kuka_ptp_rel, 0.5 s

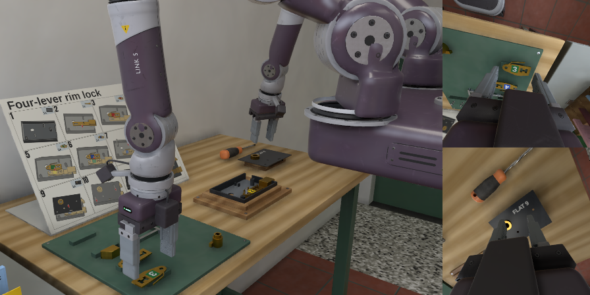R joints 13 55 8 96 -21 8 32, 514 -309 75, 21 -10 -97, -43 -90 1, 46. L joints 36 55 6 125 -14 -10 159, 310 360 44, 6 0 -100, -1 100 0, 74. Torso joints 826. Base. Camera -158 789 424, 58 -76 -29, -79 -61 1

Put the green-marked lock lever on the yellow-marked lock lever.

L: PTP_REL {A1 0.50, A2 3.48, A3 1.57, A4 -2.52, A5 1.55, A6 -3.05, A7 -2.14}
